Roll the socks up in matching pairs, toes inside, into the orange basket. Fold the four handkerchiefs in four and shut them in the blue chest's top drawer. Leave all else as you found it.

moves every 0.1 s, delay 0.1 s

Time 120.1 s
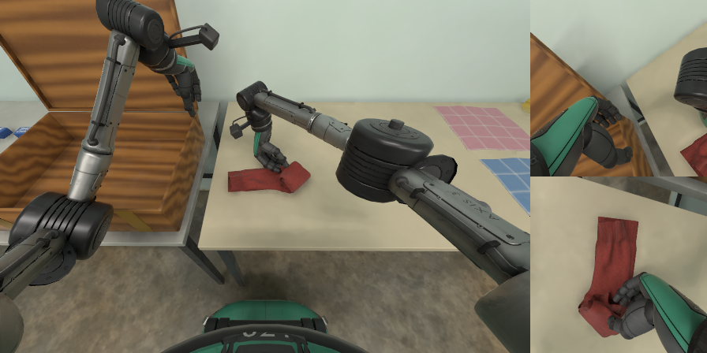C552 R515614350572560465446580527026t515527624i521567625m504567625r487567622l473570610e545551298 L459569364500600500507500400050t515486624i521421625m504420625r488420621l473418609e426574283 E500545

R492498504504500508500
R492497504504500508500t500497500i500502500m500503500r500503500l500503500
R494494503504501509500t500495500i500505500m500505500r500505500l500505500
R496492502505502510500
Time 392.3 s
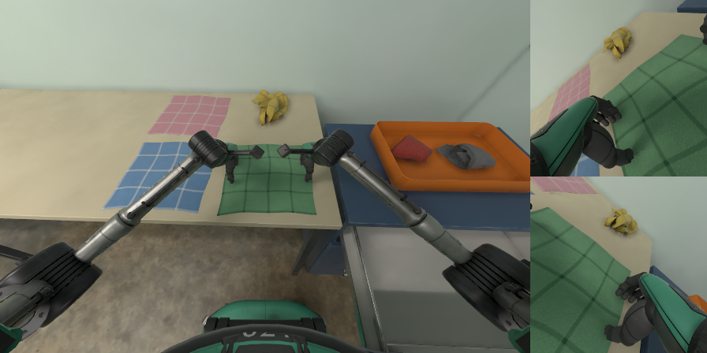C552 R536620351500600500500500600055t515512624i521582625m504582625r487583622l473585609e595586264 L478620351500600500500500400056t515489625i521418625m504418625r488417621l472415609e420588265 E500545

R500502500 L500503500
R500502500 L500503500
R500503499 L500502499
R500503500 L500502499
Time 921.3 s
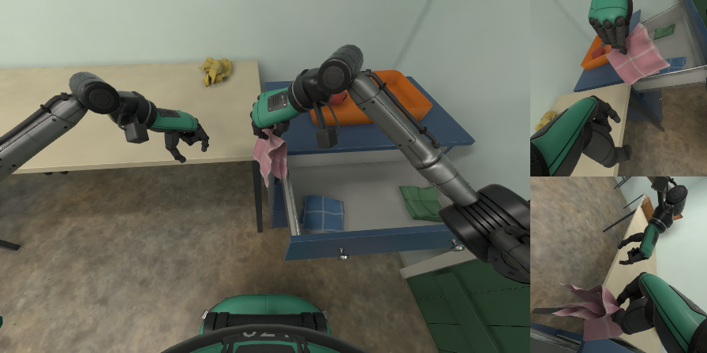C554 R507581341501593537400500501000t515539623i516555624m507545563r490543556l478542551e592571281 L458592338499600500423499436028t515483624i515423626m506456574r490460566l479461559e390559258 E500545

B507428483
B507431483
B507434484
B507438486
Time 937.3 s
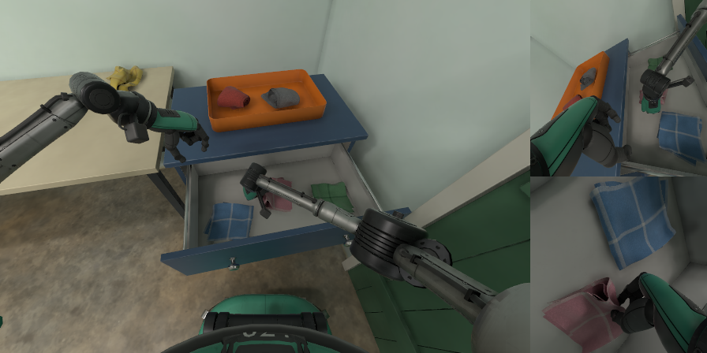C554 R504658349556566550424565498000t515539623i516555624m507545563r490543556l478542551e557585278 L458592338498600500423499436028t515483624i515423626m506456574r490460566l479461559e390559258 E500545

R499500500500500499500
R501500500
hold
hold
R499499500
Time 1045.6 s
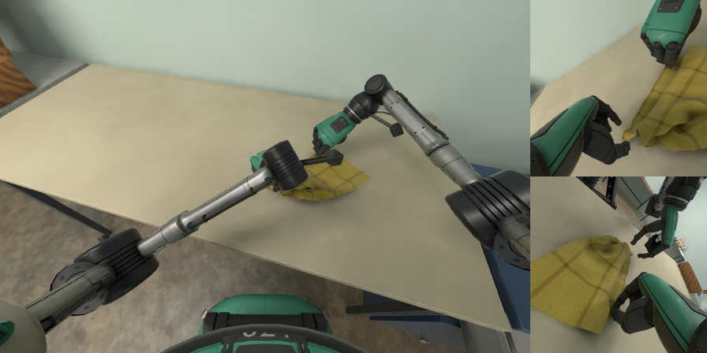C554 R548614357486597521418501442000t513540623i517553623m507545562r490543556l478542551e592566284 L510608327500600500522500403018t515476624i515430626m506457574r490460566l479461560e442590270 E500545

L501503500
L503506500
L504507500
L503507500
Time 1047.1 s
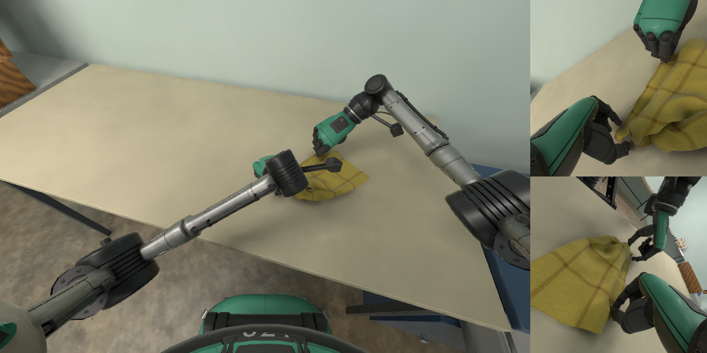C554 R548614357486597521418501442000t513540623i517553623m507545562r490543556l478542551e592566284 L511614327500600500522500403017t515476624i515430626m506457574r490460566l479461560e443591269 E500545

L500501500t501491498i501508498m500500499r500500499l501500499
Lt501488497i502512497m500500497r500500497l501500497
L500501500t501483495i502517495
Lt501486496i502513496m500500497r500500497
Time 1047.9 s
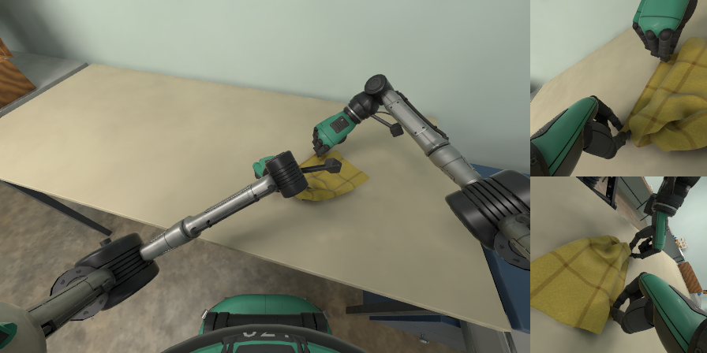C554 R548614357486597521418501442000t513540623i517553623m507545562r490543556l478542551e592566284 L511615327500600500522500403000t516460622i517446623m507456568r490460560l479461554e443592268 E500545

L500501500t500501501i500498501m500500497
Lt499502501i499498501m500500499r500499500l500500499
Lt499504501i499496501m500500502r500500503l500500502
L500501500499500500500t499503501m500500509r500500508l500501507
Lt500498500i500501500m500500507r500500505l500501505
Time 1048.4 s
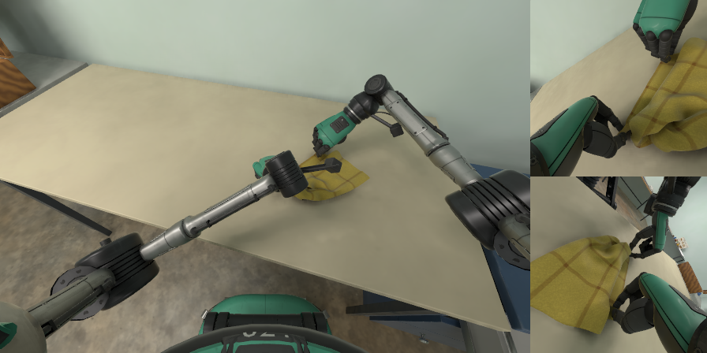C554 R548614357486597521418501442000t513540623i517553623m507545562r490543556l478542551e592566284 L511614328500600500522500403000t516461623i516445624m507456566r490459559l479460553e443591269 E500545

L500501500t501492498i501506498m500500501r500499500l500499500
Lt501489497i502509497m500500497r500500497l501500497
L500500500t501486495i502513495m500500497l501499498
Lt501485494i502515494m500500497r499500497l500500498
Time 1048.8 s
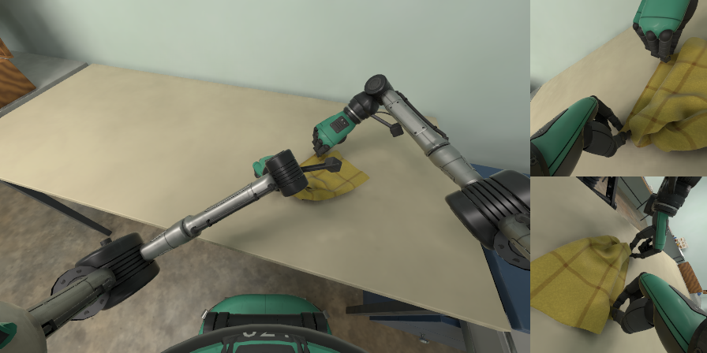C554 R548614357486597521418501442000t513540623i517553623m507545562r490543556l478542551e592566284 L511614327500600500523500403000t516460623i517445624m507457570r490459562l479460556e443591269 E500545

Lt501484494m500500497l500500498
L500501500i503515493m500500497r500500497l500500498
Lt502483493m500500497r500499497l500499498
Li503516493m500500497l500499498
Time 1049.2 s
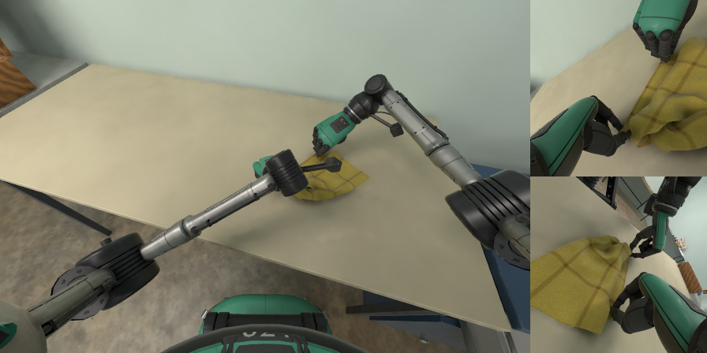C554 R548614357486597521418501442000t513540623i517553623m507545562r490543556l478542551e592566284 L511614327500600500523500403000t516459623i517446624m507456567r490459559l479460554e443591269 E500545

L500500500r500499498l500499498
Lm500499498r500499499
L500501500r500499499
hold
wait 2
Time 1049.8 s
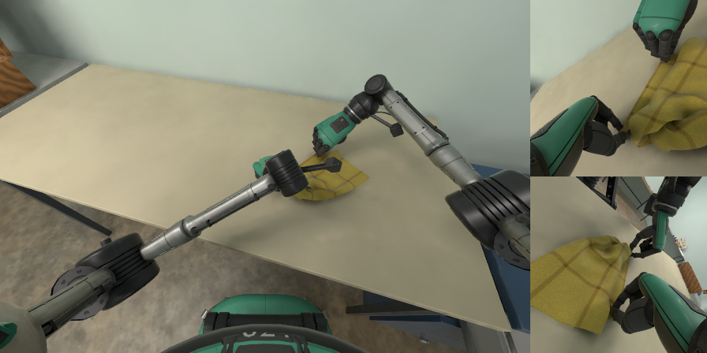C554 R548614357486597521418501442000t513540623i517553623m507545562r490543556l478542551e592566284 L511614327500600500522500403000t516459623i517446624m507455563r490458556l478459551e443592269 E500545

R499493501 L498491503501501501500
R497484502500501501500 L496482505502503501500
R496477503t504518493i503485493 L495477506503504501500
R496476503501501502500t503510497i501492497 L494477506503504502500
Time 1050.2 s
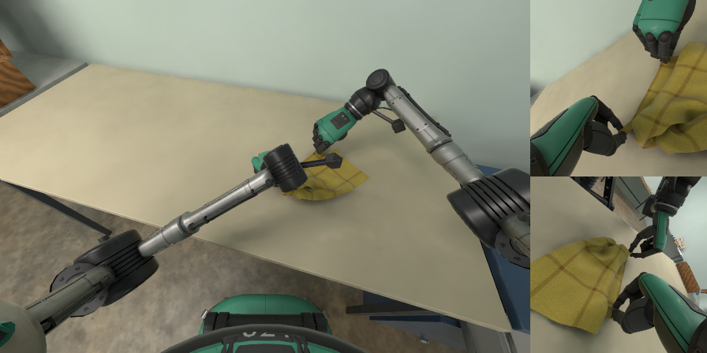C554 R547611357486597521418500443000t513540623i517553623m507545562r490543556l478542551e593565284 L511611328499600501521501402000t516459623i517446624m507455563r490458556l478459551e442591269 E500545

R496476503t502508498i500494498 L494477506503504502500
R497478503501501502500 L494478506503505502500
R496477503502504502500 L493477510504507503500
R496477504504507502500 L491477514506510504500
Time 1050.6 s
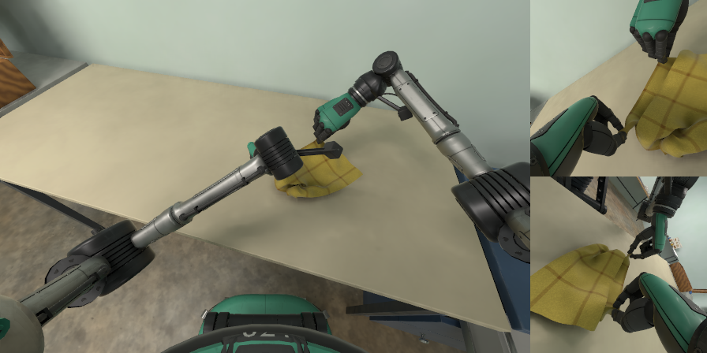C554 R546600358484596523417499445000t513540623i517553624m507545562r490543556l478542551e593563285 L508600331496600506513507401000t516459623i517447624m507455563r490458556l478459551e440588273 E500545

R495477505505508502500 L489476517507512505500e482486511
R495477505505509503500 L489477517507512505500
R494476505505509503500 L489476516507512504500
R495477504505508503500 L489477516507512504500
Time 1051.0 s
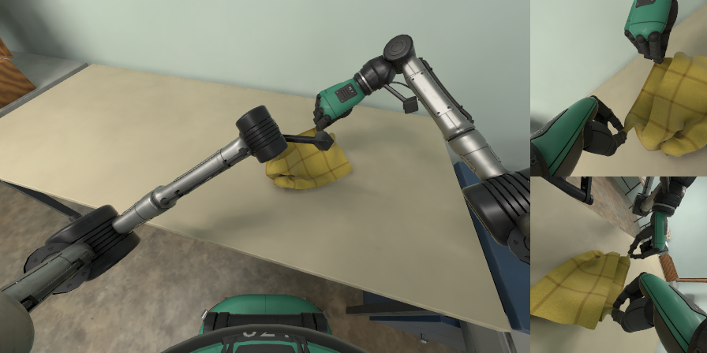C554 R544591361484594530411500454000t513540623i517553624m507545562r490543556l478542551e596563284 L504591338491598516498516401000t516459623i517447624m507455563r490458556l478459551e434583277 E500545

R495477505505508503500 L488477517508513504500
R495477505505509503500 L488477517508512504500
R494476505505509502500 L489477516507512504500
R494476505506508502500 L489477516507512504500
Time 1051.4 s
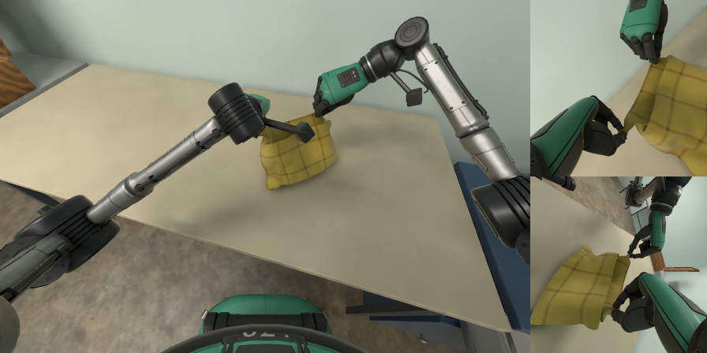C554 R542581363484591539406499465000t513540623i517554624m507545562r490543556l478542551e598563282 L499581346489595529479526406000t516459623i517447624m507455563r490458556l478459551e427578279 E500545

R493477505506507502500e505495499 L489477517507512504500
R492479506506507502500 L488478517507511503500
R491478507506507501500 L488478518507510503500
R490478507506507501500 L487479518507510503500
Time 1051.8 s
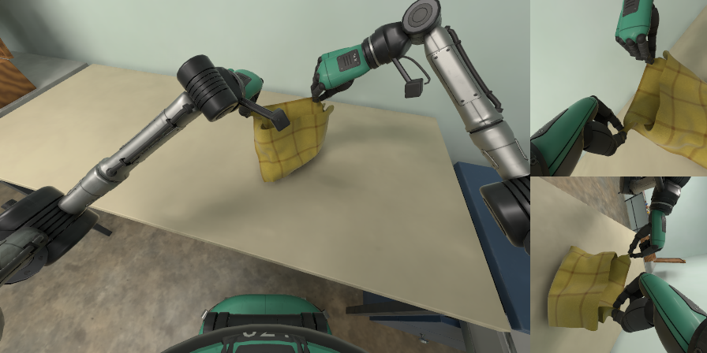C554 R538571366487586549403499477000t513540623i517554624m507545562r490543556l478542551e600561282 L493571354489591541460534415000t516459623i517447624m507455563r490458556l478459551e420573280 E500545

R490478507506507501500 L488479518507510503500
R490478506506507502500 L488478518507510502500e484486500
R490478506506507502500 L488478517506510502500
R491478507506507501500 L488478517506510502500
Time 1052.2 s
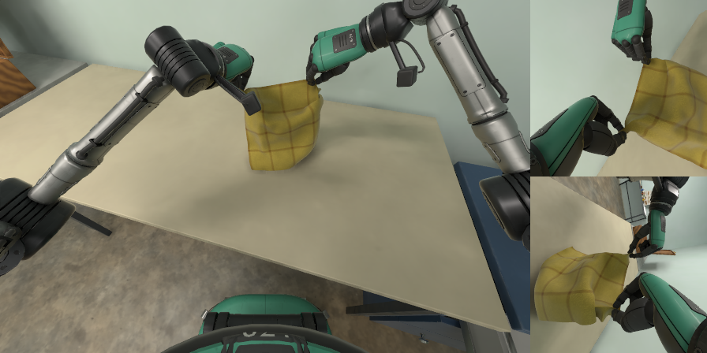C554 R535562369491582556401498486000t513540623i517554624m507545562r490543556l478542551e599559284 L489562361492586550448539424000t516459623i517447624m507455563r490458556l478459551e414567280 E500545

R492480506505506500500 L490480515505509502500
R493482504504505500500 L492482513504508502500
R494483503504505500500 L493482511504507501500
R494482503504505500500 L493482511504506501500
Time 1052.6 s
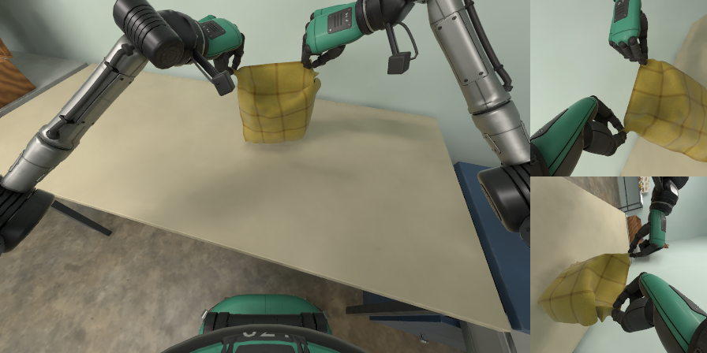C554 R532554372496578562400498495000t513540623i517554624m507545562r490543556l478542551e598557286 L485554368496582557437542435000t516459623i517447624m507455563r490458556l478459551e410562281 E500545

R493481503503504500500 L493483511503506501500
R494483503503504500500 L494483510503506501500
R497490502 L496489506502504501500
hold
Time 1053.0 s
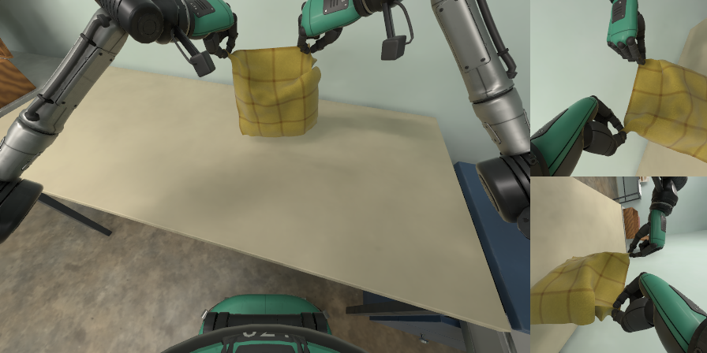C554 R529546373500575566400498502000t513540623i517554624m507545562r490543556l478542551e596554288 L482546373499579561431544443000t516459623i517447624m507455563r490458556l478459551e409558282 E500545

R500500500 L500500500
hold
hold
hold
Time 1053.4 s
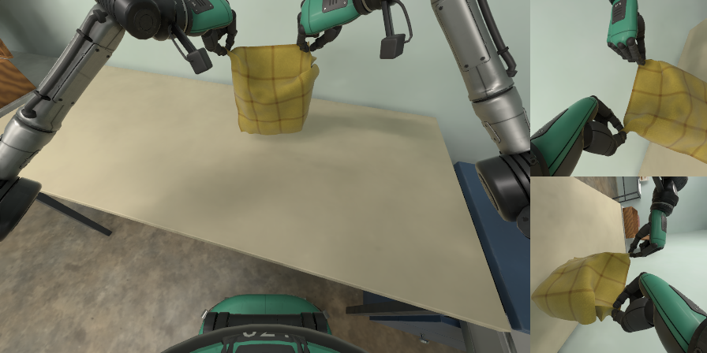C554 R529545373500574567400498502000t513540623i517554624m507545562r490543556l478542551e596554288 L482545373500579562430544444000t516459623i517447624m507455563r490458556l478459551e408558282 E500545

hold
hold
hold
hold
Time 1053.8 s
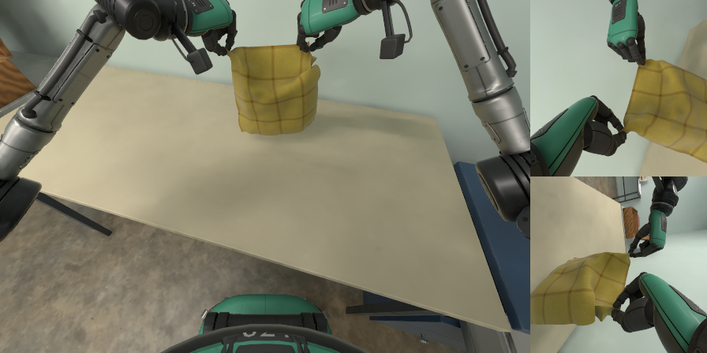C554 R529545373500574567400498502000t513540623i517554624m507545562r490543556l478542551e596554288 L482545373500579562430544444000t516459623i517447624m507455563r490458556l478459551e408558282 E500545

hold
hold
hold
hold
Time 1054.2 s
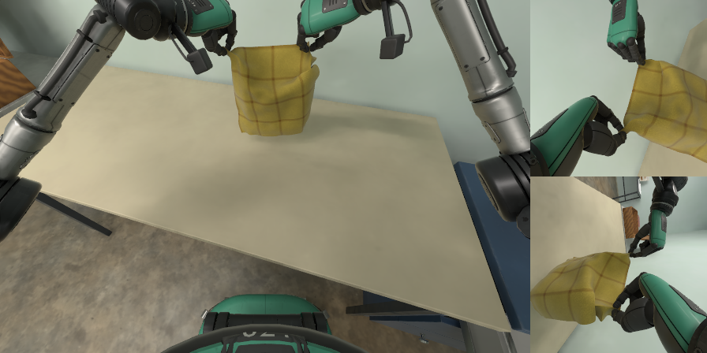C554 R529545373500574567400498502000t513540623i517554624m507545562r490543556l478542551e596554288 L482545373500579562430544444000t516459623i517447624m507455563r490458556l478459551e408558282 E500545

hold
hold
R500507498 L500508498
R500515496500501501500 L501516496500501500500
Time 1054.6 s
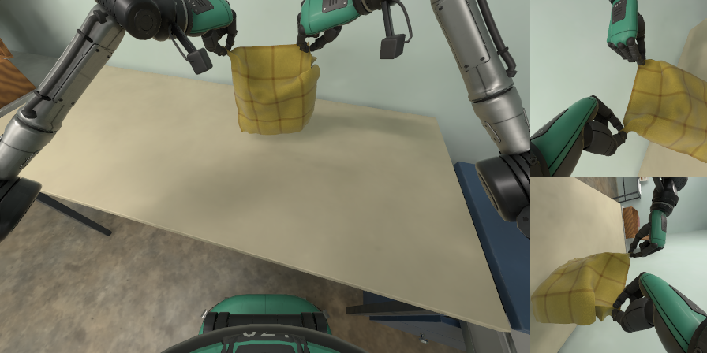C554 R529546373500574567400498502000t513540623i517554624m507545562r490543556l478542551e596554288 L482546373500579562430544444000t516459623i517447624m507455563r490458556l478459551e408558282 E500545

R500519495 L501520496
R500518495 L500519496
R500518496 L500519496
R500518495 L501519495
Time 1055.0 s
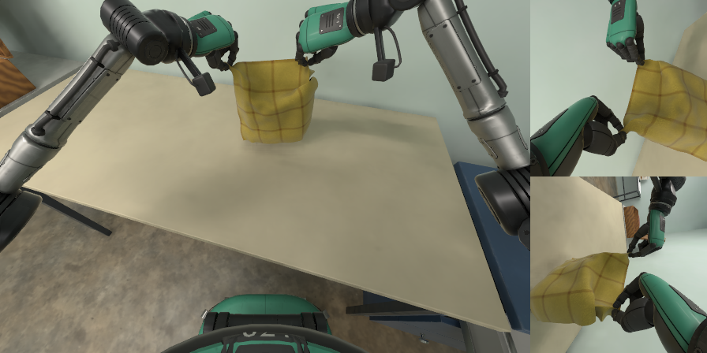C554 R529553371500574567400497503000t513540623i517554624m507545562r490543556l478542551e598558285 L482554371500579562429544445000t516459623i517447624m507455563r490458556l478459551e407561279 E500545

R500517491 L501518491
R500517486 L500517486
R500516484 L499516483499500500500
R500516483 L500515483
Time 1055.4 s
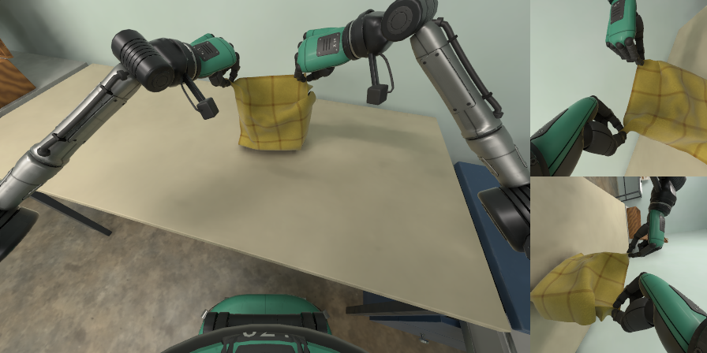C554 R529561367500574567400497503000t513540623i517554624m507545562r490543556l478542551e600562281 L482562367500579562429544445000t516459623i517447624m507455563r490458556l478459551e405565275 E500545

R500516484 L500516484
R500516484 L500516484
R500513483 L500513484
R499511482 L500510483
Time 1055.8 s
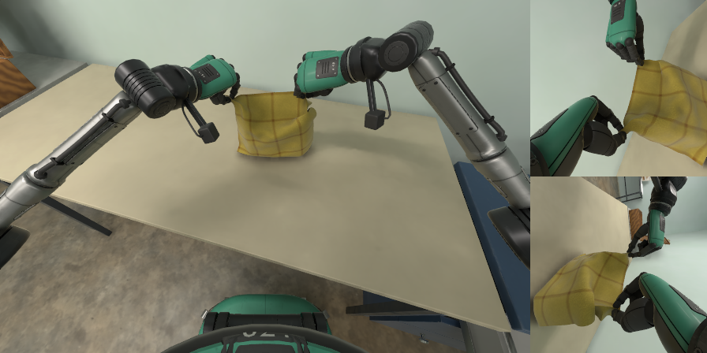C554 R529568360500574567400497503000t513540623i517554624m507545562r490543556l478542551e604566275 L482568360500579561429544444000t516459623i517447624m507455563r490458556l478459551e402568269 E500545

R499509482 L500509482
R500510482 L500510482
R500509483 L500510482
R500509483 L500509482
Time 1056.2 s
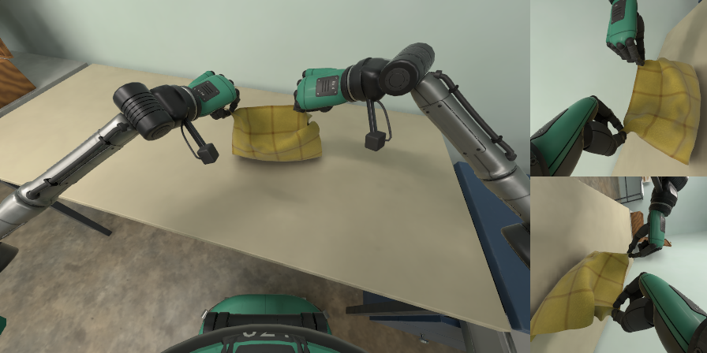C554 R529572353500574567400497503000t513540623i517554624m507545562r490543556l478542551e608568270 L482573353500579561429544444000t516459623i517447624m507455563r490458556l478459551e399570264 E500545

R500509482 L500509482
R500509482 L500509482
R500508483 L499508483
R500506484 L500506483e492497490
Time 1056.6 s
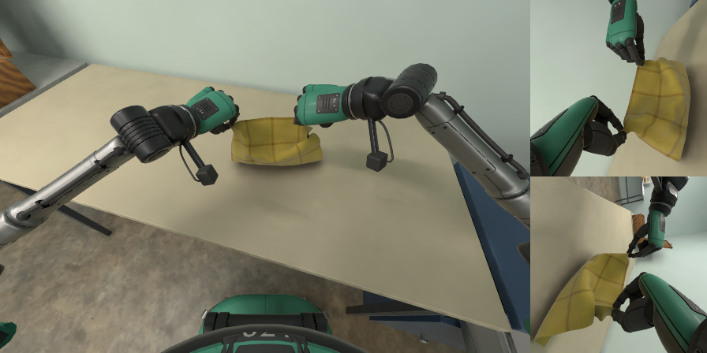C554 R529576345500574567400497503000t513540623i517554624m507545562r490543556l478542551e611569264 L482576345500579561429544444000t516459623i517447624m507455563r490458556l478459551e397571259 E500545

R499505484 L500505484
R499505483 L500505484
R500505483 L500504484
R500504484 L500504483
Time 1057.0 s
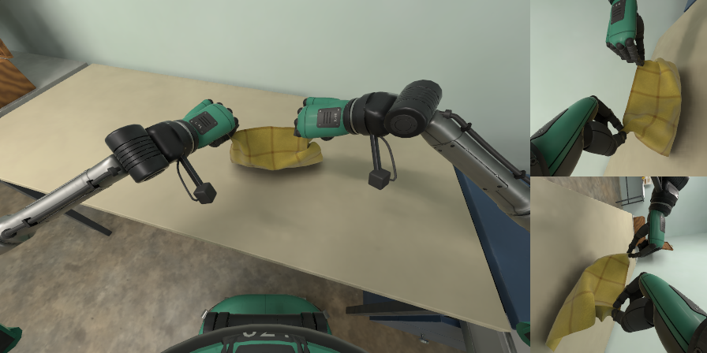C554 R529578339500574567400497503000t513540623i517554624m507545562r490543556l478542551e614569260 L482578340500579561429544444000t516459623i517447624m507455563r490458556l478459551e394570254 E500545

R500504484 L500505483
R500504485 L499505485
R500503490 L500502491
L500500497
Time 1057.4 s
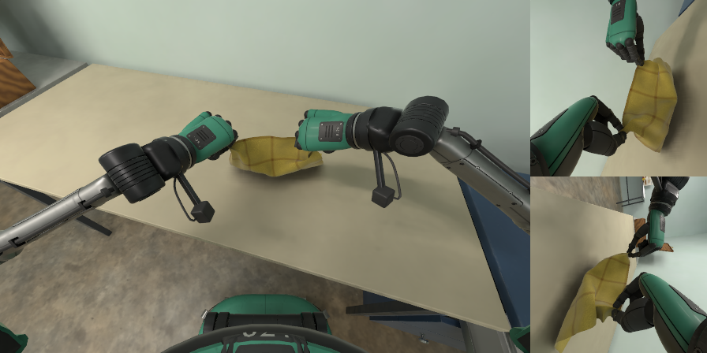C554 R529580332500574567400497504000t513540623i517554624m507545562r490543556l478542551e617568255 L482581332500579561429543444000t516459623i517447624m507455563r490458556l478459551e392570250 E500545

L500500500
hold
hold
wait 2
R500501499 L500501499
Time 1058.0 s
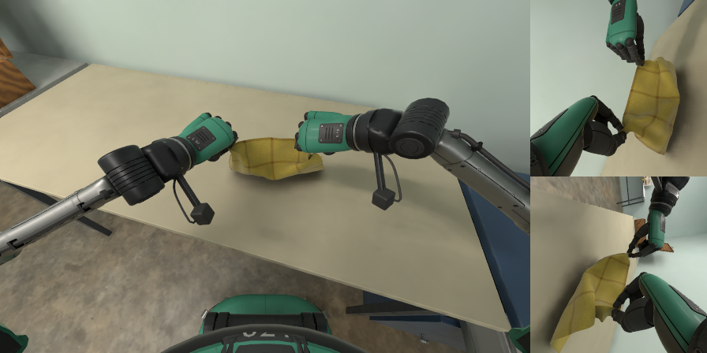C554 R529580332500574567400497503000t513540623i517554624m507545562r490543556l478542551e618568254 L482581332500579561429543444000t516459623i517447624m507455563r490458556l478459551e391570249 E500545

R500507497 L500507496
R500513494500499499500 L500513493
R501516492 L500516492
R501517492 L500516492
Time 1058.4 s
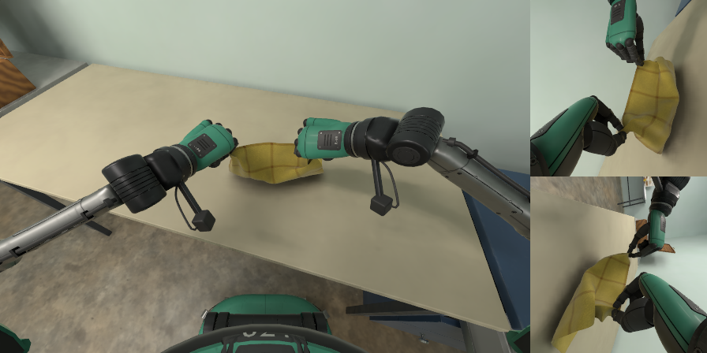C554 R529583331500574567400497503000t513540623i517554624m507545562r490543556l478542551e618569253 L482584330500579561429543444000t516459623i517447624m507455563r490458556l478459551e391570247 E500545

R500517492 L500517492
R500517492 L500517492
R500515491 L500515491
R500513490 L500513491
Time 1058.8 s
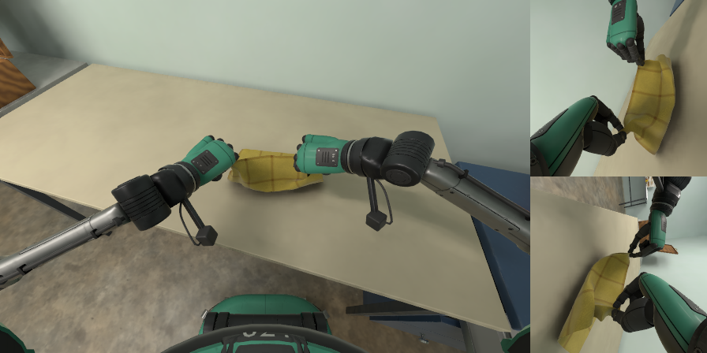C554 R529591327500574567400498503000t513540623i517554624m507545562r490543556l478542551e620569248 L482592327500579561429543444000t516459623i517447624m507455563r490458556l478459551e391572243 E500545

R500513490 L501512490501500500500
R500513490 L500513490
R500513490500500499500 L500513490
R500512490 L500512491
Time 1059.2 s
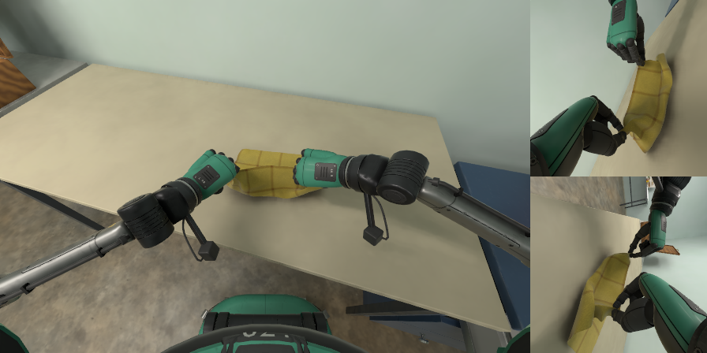C554 R529597323500574567400498503000t513540623i517554624m507545562r490543556l478542551e621569244 L482597323500578562429544445000t516459623i517447624m507455563r490458556l478459551e391573238 E500545

R500512491 L500512491
R501511491 L500512491
R501507494 L500507494
hold
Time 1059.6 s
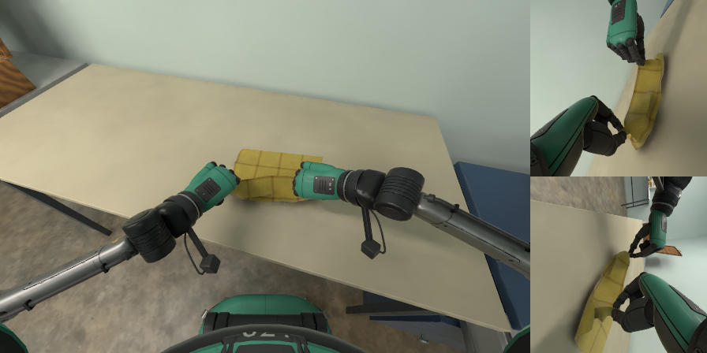C554 R529601319501574567400498503000t513540623i517554624m507545562r490543556l478542551e622569241 L482602319500579562429544445000t516459623i517447624m507455563r490458556l478459551e391574234 E500545

L500500500
hold
hold
R500499501 L500498501
R501494508498500500500 L501493508499501500500
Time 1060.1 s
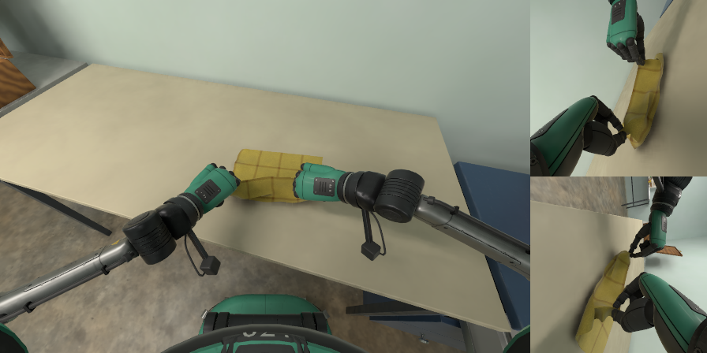C554 R529602319501574567400498503000t513540623i517554624m507545562r490543556l478542551e622569240 L482602319500579562429544445000t516459623i517447624m507455563r490458556l478459551e391574233 E500545

R503488515496501501500 L503487516497501500500
R504484519495501501500 L503485520497501500500
R503484519495501501500 L503485520497501500500
R503488517495501500500 L502489519496501500500
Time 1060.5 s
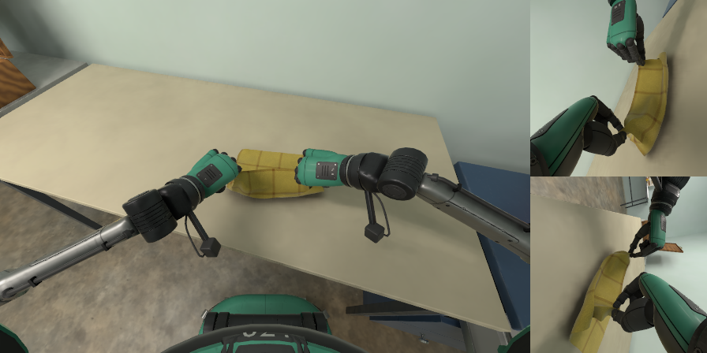C554 R530597325500578563400498504000t513540623i517554624m507545562r490543556l478542551e621568245 L483598325501581559428542444000t516459623i517447624m507455563r490458556l478459551e392574240 E500545

R503493515495502500500 L503493518496502500500
R503496514496502500500 L503496518496502500500
R503496515496502501500 L503496518495502500500
R503496515495502501500 L503496517495502500500
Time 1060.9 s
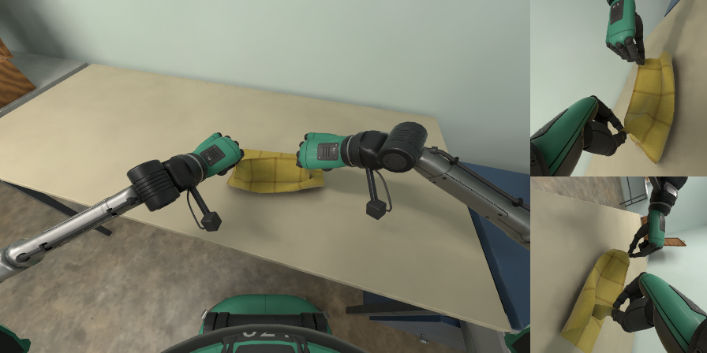C554 R531594331502582557400498506000t513540623i517554624m507545562r490543556l478542551e618569251 L484595333502584554427538443000t516459623i517447624m507455563r490458556l478459551e394573248 E500545

R503497515495502500500 L503497517495501500500
R503501514495501500500 L502501517495501500500
R503505514494501500500 L502504517495502500500
R503507515494502501500 L502507517494502500500
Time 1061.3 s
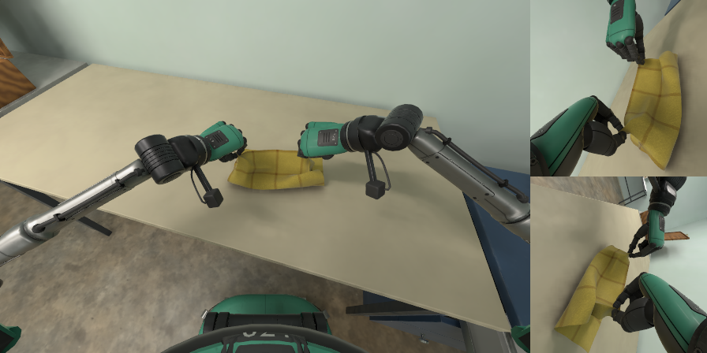C554 R533594337503586551400498508000t513540623i517554624m507545562r490543556l478542551e615570257 L486595340503588547426533442000t516459623i517447624m507455563r490458556l478459551e396573256 E500545

R503508514494502501500 L503507517494502500500
R503507514494502500500 L503507517494501500500
R502506513495502500500 L502506516494501501500
R501504508497501500500 L501504509
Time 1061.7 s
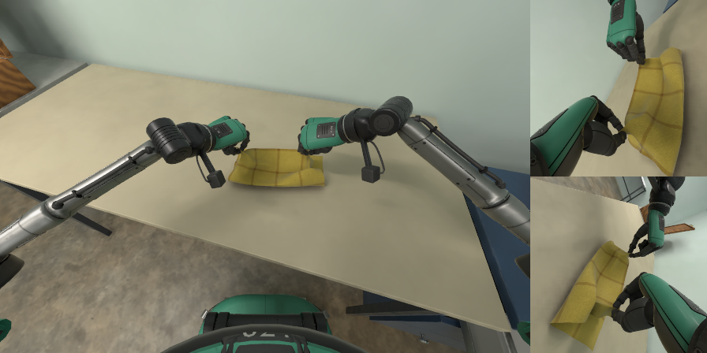C554 R534598343503591542401498511000t513540623i517554624m507545562r490543556l478542551e612572261 L487598347504592539424528441000t516459623i517447624m507455563r490458556l478459551e400572262 E500545

L500501503
hold
hold
R500500500
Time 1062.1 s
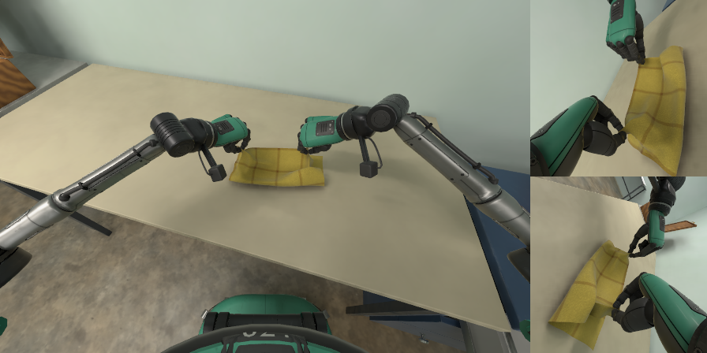C554 R534599344504591541401499512000t513540623i517554624m507545562r490543556l478542551e610572263 L487599349503593537424526441000t516459623i517447624m507455563r490458556l478459551e402572264 E500545

hold
R500500501
hold
hold
hold
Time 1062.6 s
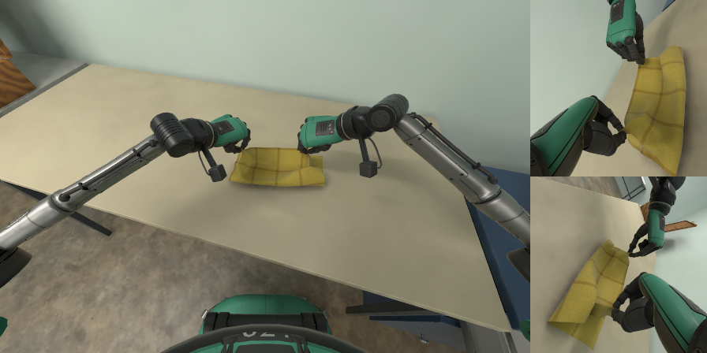C554 R534599345504591541401499512000t513540623i517554624m507545562r490543556l478542551e610572263 L487599349503593537424526441000t516459623i517447624m507455563r490458556l478459551e402572264 E500545

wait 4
R501504504497500501500 L501504505497501500500
R502508509495501501500 L501508510495501500500
R502510511494501500500 L501510513495501500500
R501509511495501500500 L501510513495501501500e507497512
